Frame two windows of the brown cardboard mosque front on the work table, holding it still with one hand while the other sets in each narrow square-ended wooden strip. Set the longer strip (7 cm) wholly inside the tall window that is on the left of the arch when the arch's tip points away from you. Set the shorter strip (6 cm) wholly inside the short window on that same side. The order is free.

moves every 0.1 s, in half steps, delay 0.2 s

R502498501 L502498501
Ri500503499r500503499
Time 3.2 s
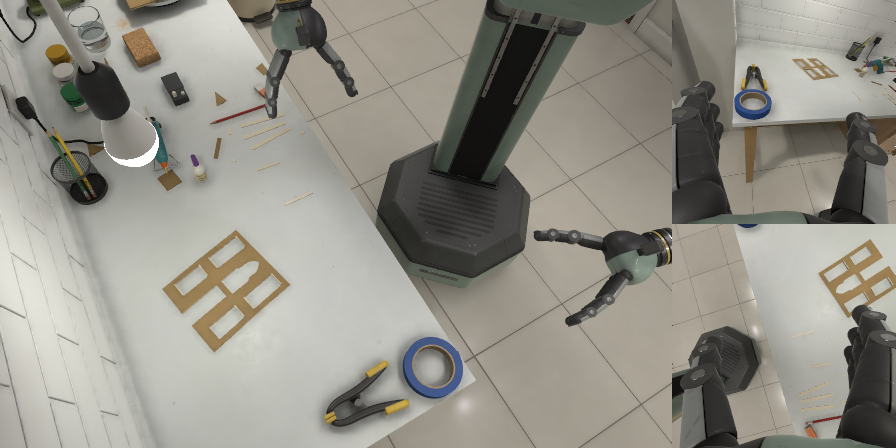C564 R489666393517583448404502472126t500425645i523574647m500574647r477574647e488563494 L598692318406525478474488596126t500576645i523426647m500426647r477426647e712677394

Ri500511495r500511495
Ri500517491r500517491
Ri500520489r500520489
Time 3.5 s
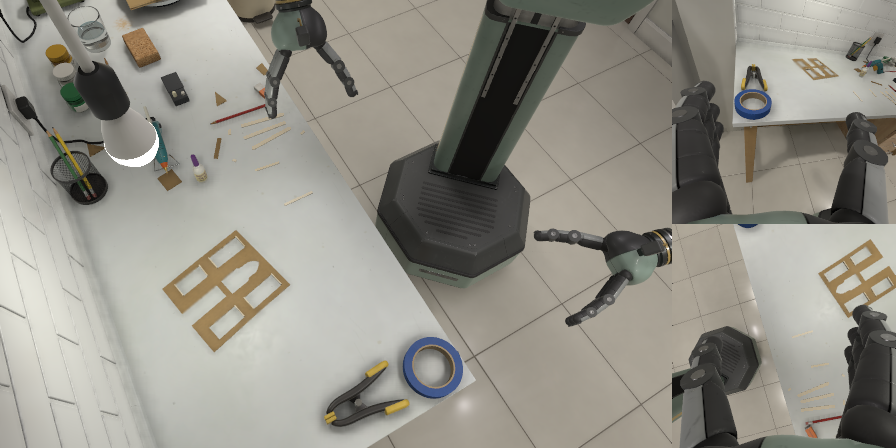C564 R489666393517584448404502473126t500425645i523577646m500574647r477577646e488563494 L598692318406525478474488596126t500576645i523426647m500426647r477426647e712677394

hold
R501498503i500513491r500513491
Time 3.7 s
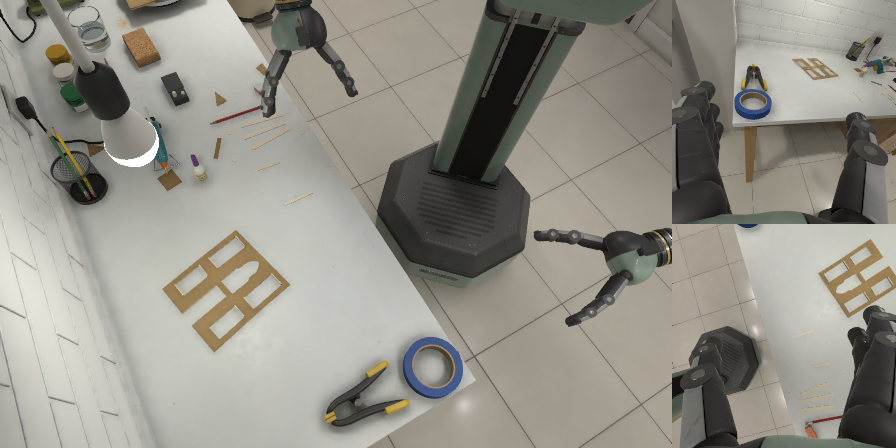C564 R489666393517584448404502473126t500425645i523589640m500574647r477589640e488563494 L598692318406525478474488596126t500576645i523426647m500426647r477426647e712677394

Ri500507494r500507494
hold
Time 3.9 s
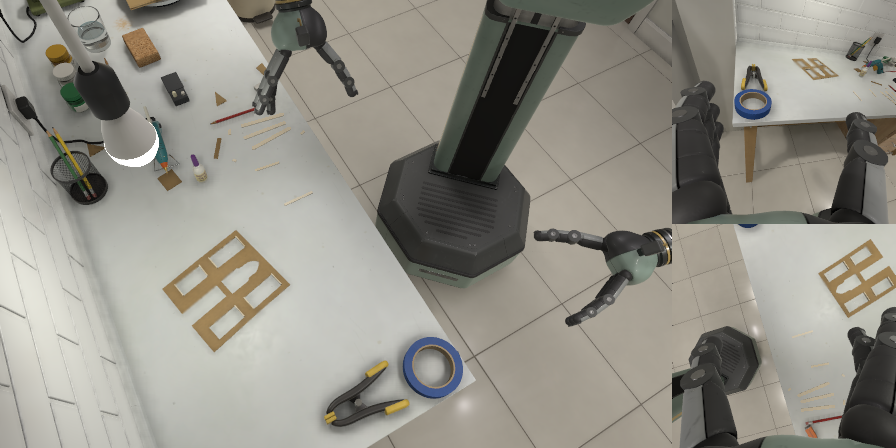C564 R489666393517584448404502472126t500424645i523597634m500574647r477597634e488563494 L598692318406525478474488596126t500576645i523426647m500426647r477426647e712677394

Ri500504496r500504496
Le505494496
Le512484490
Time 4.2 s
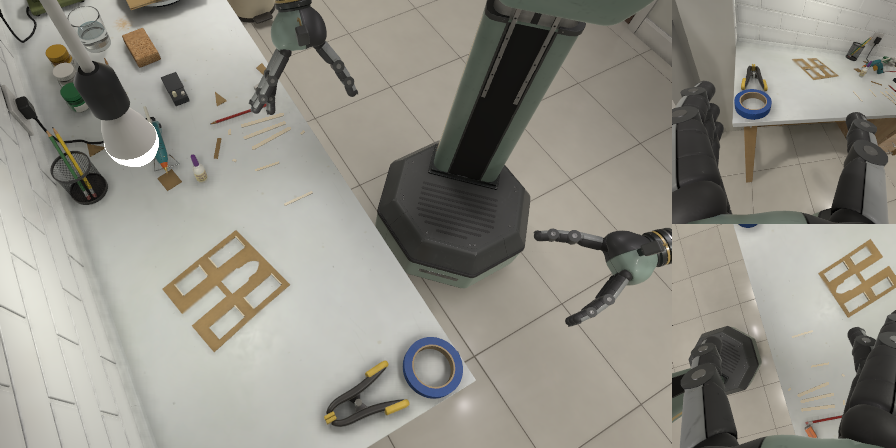C564 R489666393517583448404502472126t500424645i523599633m500574647r477599633e488563494 L598692318406525478474488596126t500576645i523426647m500426647r477426647e712677394

Ri500502498r500502498 Le518478487
R501500503500504500500t500503500i500504496m500498500r500504496 L494498503t500497500i500503500m500503500r500503500
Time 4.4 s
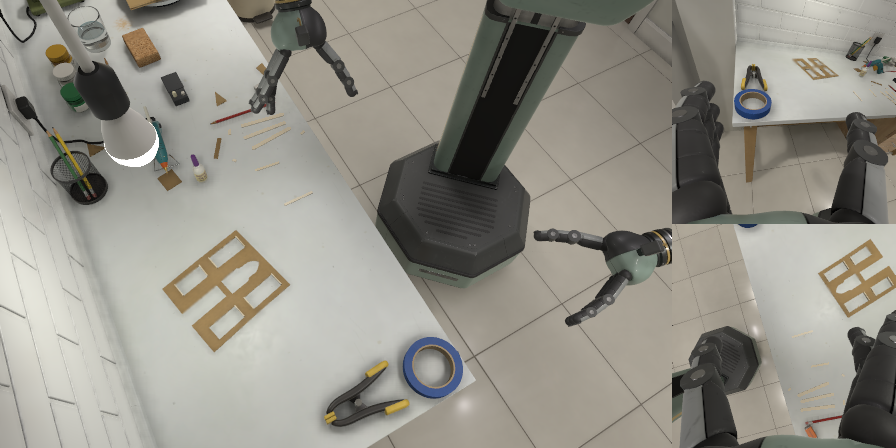C564 R489666393517583448404502472126t500424645i523599633m500574647r477599633e488563494 L598692318406525478474488596126t500576645i523426647m500426647r477426647e713676393

R494504506503510499500t500506500i500504496m500494500r500504496 L471496507498502499500t500494500i500506500m500506500r500506500
R488510510505518498500t500509500m500491500 L444494511496504500500t500491500i500509500m500509500r500509500
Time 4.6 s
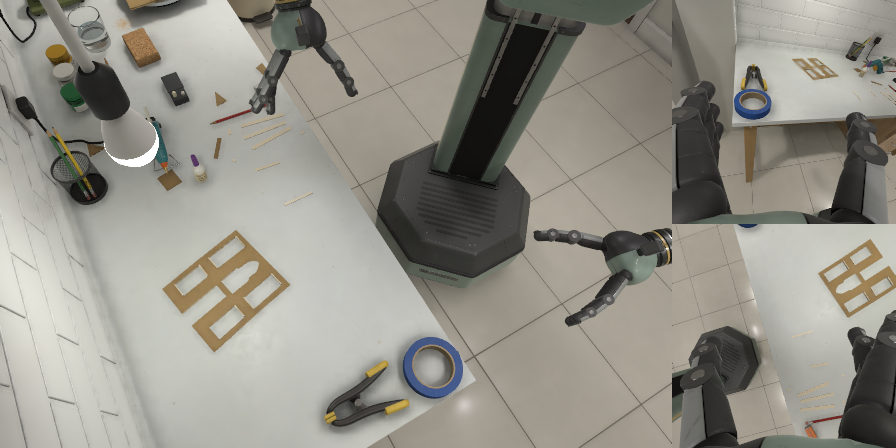C564 R489666393516584447404502474126t500425645i523598633m500573647r477598633e488563494 L597692319406525478474488596126t500575645i523427647m500427647r477427647e714674392

R483514511508526498500t500510500m500489500 L420492514492504498500t500489500i500510500m500510500r500510500
R480518512510532498500t500510500m500489500 L406492516493504496500t500490500i500511500m500511500r500511500
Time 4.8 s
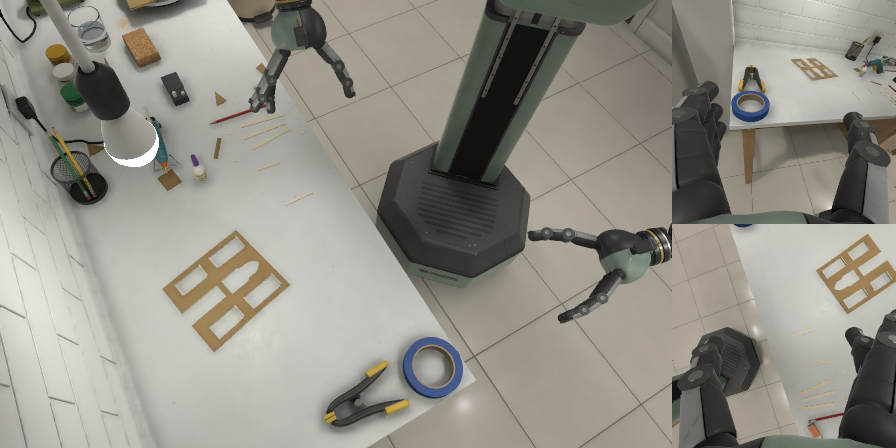C564 R488667394513584448402503480120t500430645i523598633m500568647r477598633e488563494 L591691320405525479476489596121t500570645i523432647m500432647r477432647e711676390

R479518514510534498500t500508500m500489500 L399490519493506496500t500492500i500511500m500511500r500511500
R479518514511536497500t500507499m500489499 L397490520493506496500t500494500i500511500m500511500r500511500
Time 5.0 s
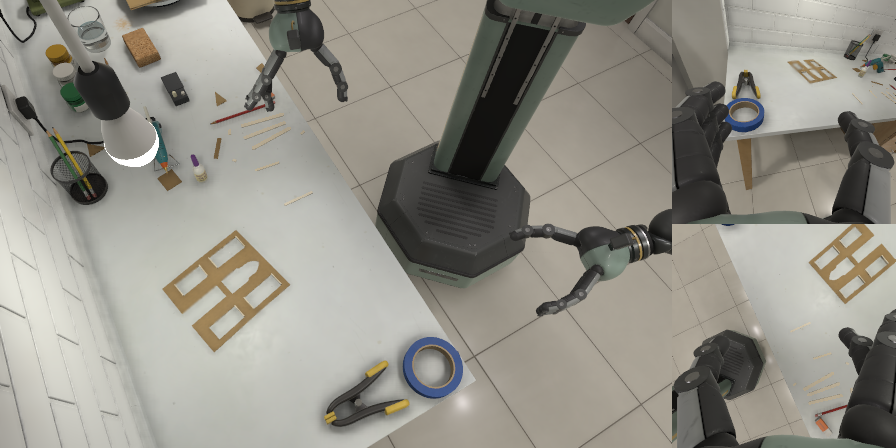C564 R486668394510586449401504488111t500434645i523598633m500563647r477598633e488563493 L584691321405525479477492597111t500566645i523437647m500437647r477437647e707677389

R480518512511536497500t500506499m500489499 L399490519493506496500t500494500i500511500m500511500r500511500
R477518513511534497500t500506500m500489500 L398492518493506496500t500494500i500511500m500511500r500511500
